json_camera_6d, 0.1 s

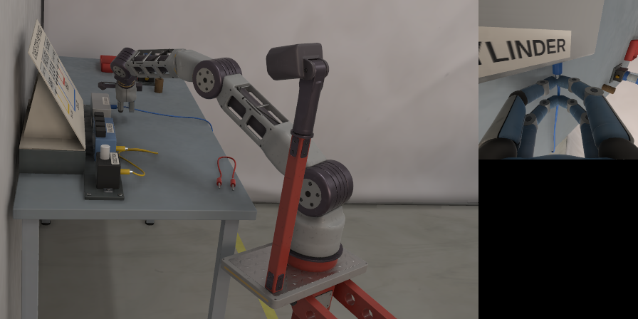R -395 -187 2172, -16 45 88, -10 -89 44, 0, tips 18 -9 147, 18 5 146, -18 5 147, -18 -5 147. Base. Camera 1596, 13 -92 -38
{"arm": {"position": [-0.395, -0.187, 2.172], "rotation": [-0.981, 0.015, -0.193, -0.101, -0.891, 0.443], "gripper": 0.000, "thumb": [0.018, -0.009, 0.147], "index": [0.018, 0.005, 0.146], "middle": [-0.018, 0.005, 0.147], "ring": [-0.018, -0.005, 0.147]}, "base": [0.000, 0.000, 0.000]}

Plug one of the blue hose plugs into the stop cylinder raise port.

{"arm": {"position": [-0.404, -0.186, 2.168], "rotation": [-0.979, 0.012, -0.204, -0.103, -0.892, 0.441], "gripper": 0.000, "thumb": [0.019, 0.021, 0.128], "index": [0.018, -0.032, 0.119], "middle": [-0.018, -0.034, 0.118], "ring": [-0.018, 0.034, 0.118]}, "base": [0.000, 0.000, 0.000]}
